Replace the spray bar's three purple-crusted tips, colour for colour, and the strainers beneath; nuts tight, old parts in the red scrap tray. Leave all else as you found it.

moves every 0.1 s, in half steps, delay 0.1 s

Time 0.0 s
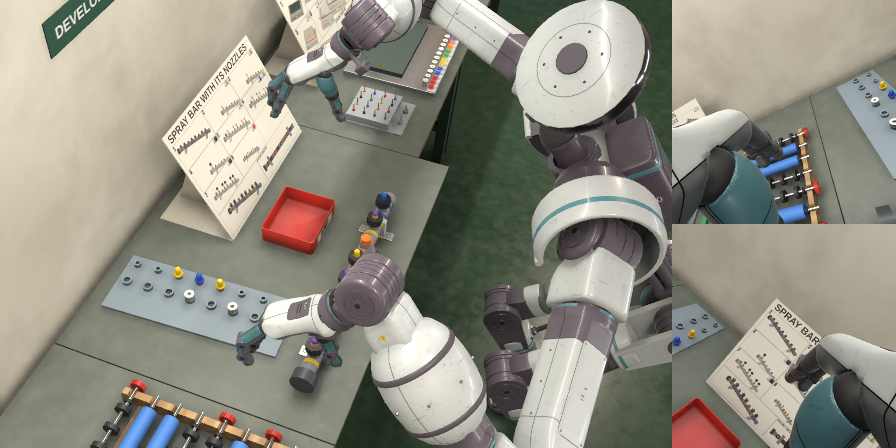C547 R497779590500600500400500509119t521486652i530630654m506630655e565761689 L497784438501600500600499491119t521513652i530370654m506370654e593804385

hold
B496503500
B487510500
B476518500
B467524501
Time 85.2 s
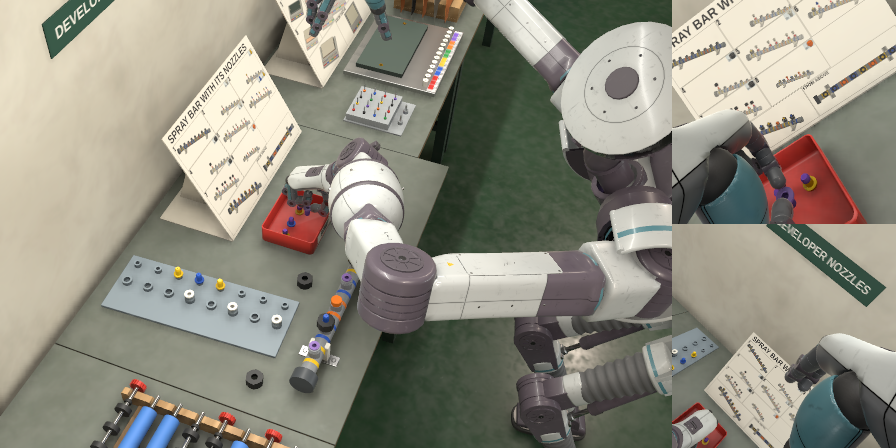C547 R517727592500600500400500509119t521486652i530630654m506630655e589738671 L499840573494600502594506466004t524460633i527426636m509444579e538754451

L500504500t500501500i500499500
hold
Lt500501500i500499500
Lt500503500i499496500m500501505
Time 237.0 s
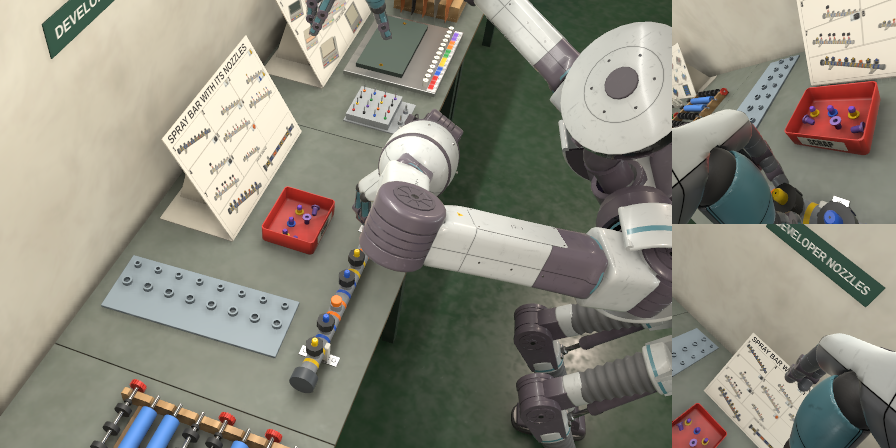C547 R517727592500600500400500509119t521486652i530630654m506630655e589738671 L538830561500600499593500536013t522466653i523419654m509446586e540736466

L500498500500570500500t503476493i504523493m500500496
L500498500500570500500t502476493m500500496e515496422
L500498500503570501500m500500496
L500498500503570501500e520504412
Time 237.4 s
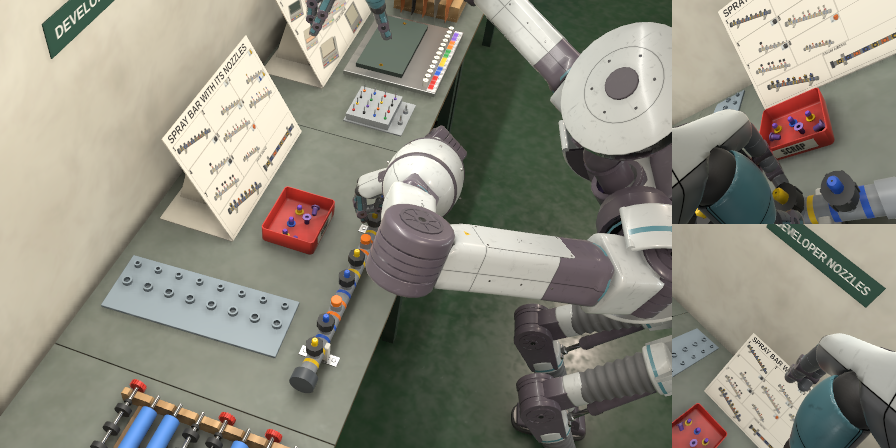C547 R517727591500600500400500509119t521486652i530630654m506630655e589738671 L538830560500600499599500486013t525466653i523418655m509446581e542735450

L500498500502572499500t498477493i504524492m500499498
L501498502502572499500e524510421
L501498502502572499500t492477493m500498499
L500498496502556499500t496488497i502513497m500499500
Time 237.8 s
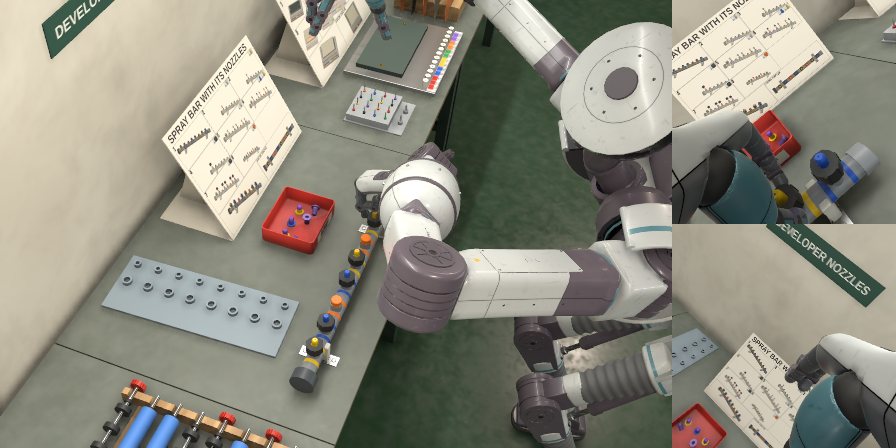C547 R517727592500600500400500509119t521486652i530630654m506630655e589738671 L539830562499600499579500439012t529465653i523419654m509445579e547737436

L495498492503528498500t500501500i499498501m500501501e514502465
Lt499502500i499498500
Li500498500
Lt499501500
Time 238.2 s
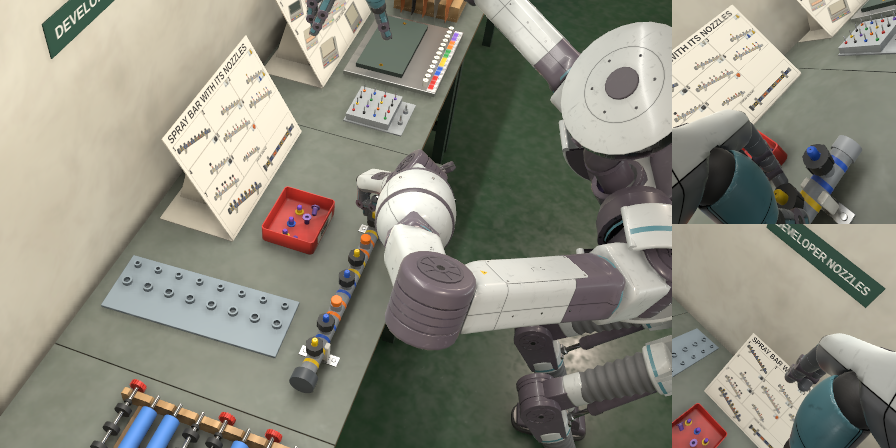C547 R517727591500600500400500509119t521486652i530630654m506630655e589738671 L538829561500600500571500429017t530468653i522415655m509446580e548737432

Lt499501500i500499500
Lt499505500i499495500
Lt495507500i499494499m500500506
Lt493505500i499496500m500500507
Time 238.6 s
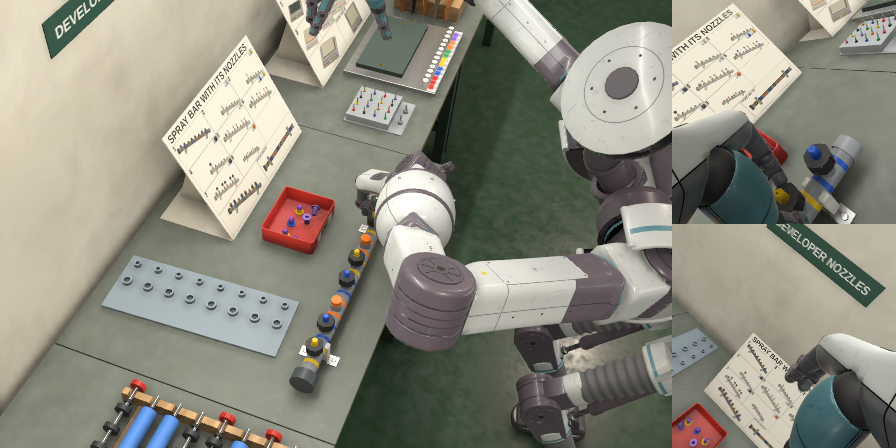C547 R517727591500600500400500509119t521486652i530630654m506630655e589738671 L538830560500600500571500430023t528472653i522411655m509446581e548737432

Lt494502500i500499500m500501509
Li500501500m500500507
Lm500499505
Lt499499500m500499502
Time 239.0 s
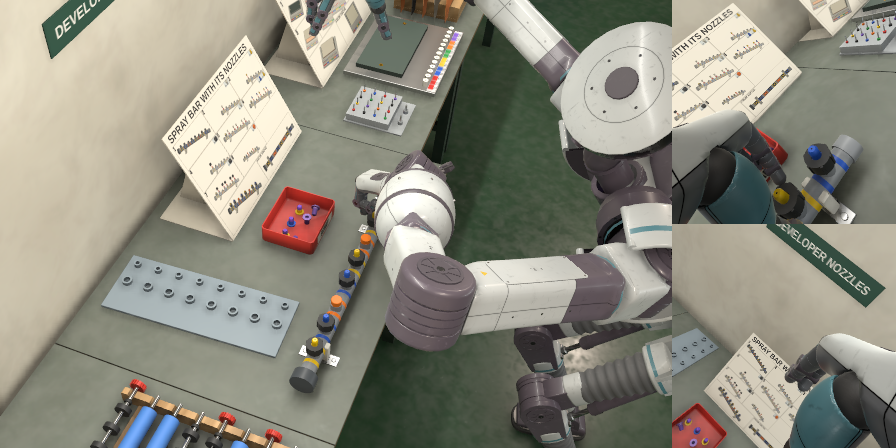C547 R517727592500600500400500509119t521486652i530630654m506630655e589738671 L538830560500600500571500430026t522474653i522410655m509446591e548737432

Lm500499502
hold
L501490502
L501468502
L504444500t500504500i500496500
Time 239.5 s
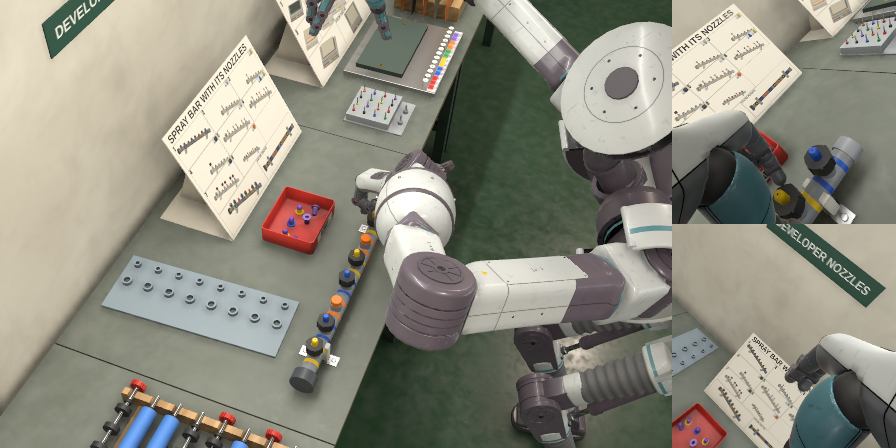C547 R517727592500600500400500509119t521486652i530630654m506630655e589738671 L538827561500600500571500430025t522473653i522410655m509445593e549735431

L510428496t499508500i499493500
L522422491t499511500i499490500e520480476
L540422484t500510500i500490500e515506467
L552432481i500494500e511512469
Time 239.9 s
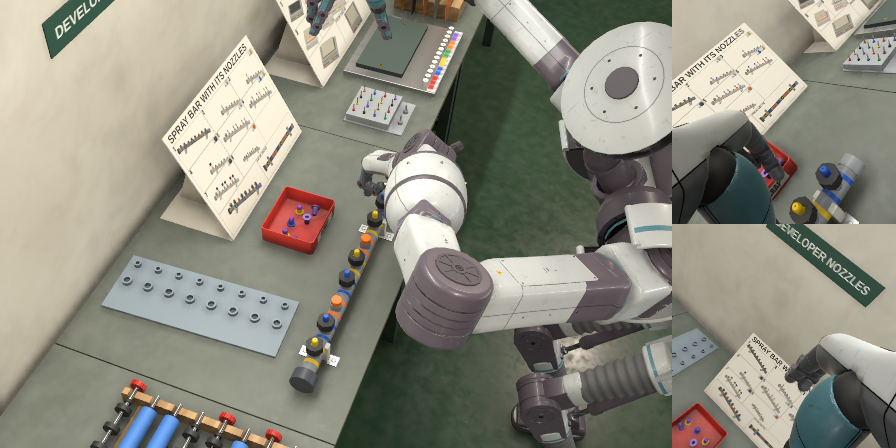C547 R517727592500600500400500509119t521486652i530630654m506630655e589738671 L543811559500600500571500430041t521484653i521400655m509445593e553732426

L554440480e513502475
L549452483e509506480
L542462488t500501500e505506490
L528476492e504500495
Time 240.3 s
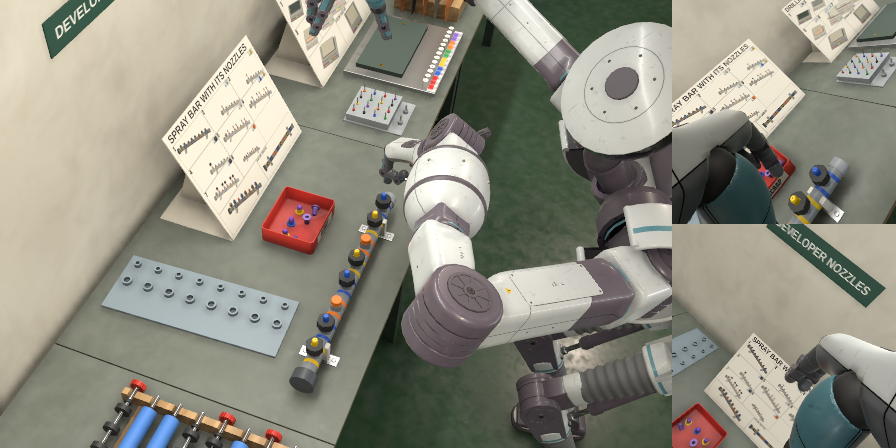C547 R517727592500600500400500509119t521486652i530630654m506630655e589738671 L553800555500600500571501430045t521487653i521397655m509445593e555733421

hold
L502498499
hold
hold
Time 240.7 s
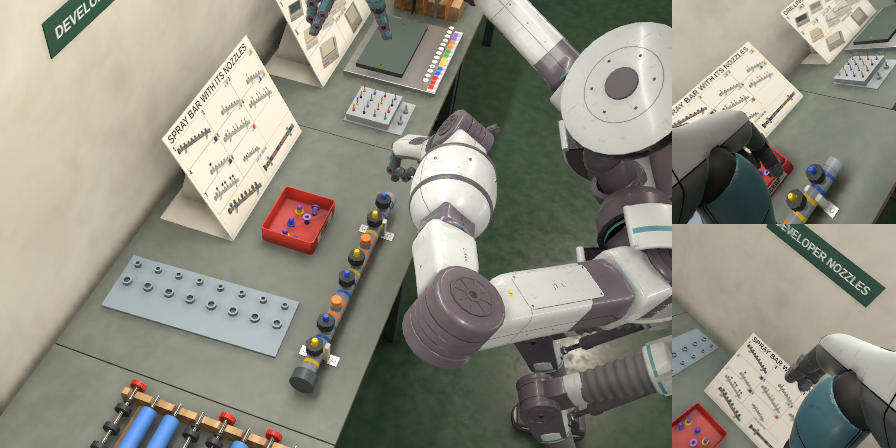C547 R517727592500600500400500509119t521486652i530630654m506630655e589738671 L555799555500600500571500430046t521487653i521397655m509445593e555732421

hold
hold
hold
hold
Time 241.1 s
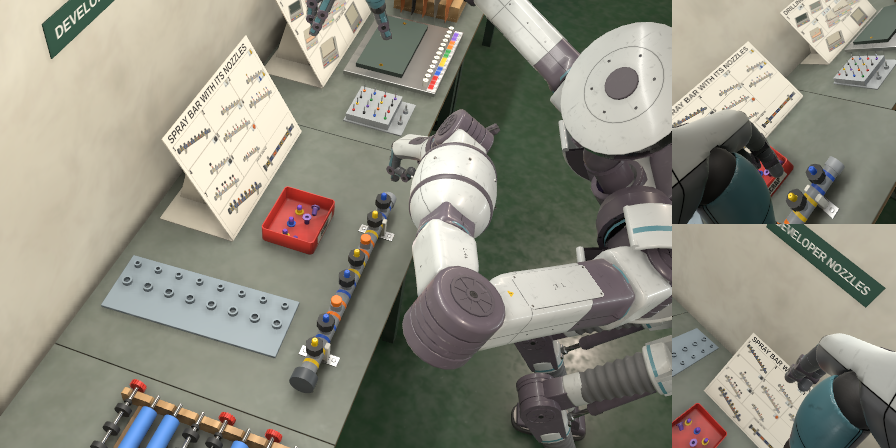C547 R517727592500600500400500509119t521486652i530630654m506630655e589738671 L555798555500600500571500430046t521487653i521397655m509445593e555732421

hold
hold
hold
hold
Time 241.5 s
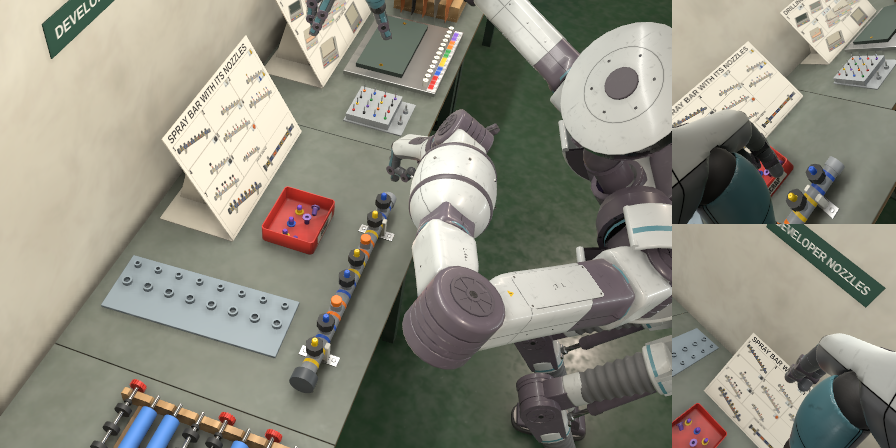C547 R517727592500600500400500509119t521486652i530630654m506630655e589738671 L555799555500600500571500430046t521487653i521397655m509445593e555732421

done
